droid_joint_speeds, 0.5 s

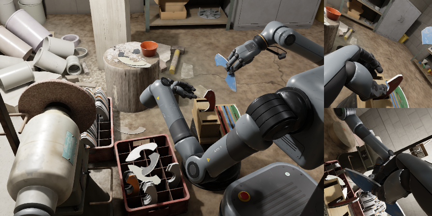R joints 33 49 -28 133 81 -60 -38, 469 4 619, 33 33 -88, -18 94 28, 0, tips 17 39 122, 24 54 124, 6 52 124, -14 43 56. L joints 14 23 2 97 86 -80 17, 542 131 496, -39 -84 -39, -92 39 9, 26, tips 17 -25 124, 25 -68 124, 6 -68 125, -14 -68 121. Torso joints 232. Base. Camera -305 760 1302, 66 -38 -65, -48 -88 2

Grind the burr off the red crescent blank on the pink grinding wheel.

[-0.18, 0.08, -0.15, 0.04, -0.35, -0.03, 0.62, 1.00, -0.002, 0.001, 0.002, 0.000, 0.000, 0.000, 0.000, 0.001, 0.003, 0.000, 0.000, 0.000, 0.00, 0.01, -0.01, 0.00, -0.01, 0.00, 0.01, 0.72, 0.000, 0.000, 0.000, 0.000, 0.000, 0.000, 0.000, 0.000, 0.000, 0.000, 0.000, 0.000, 0.000, 0.000, 0.000, 0.000]
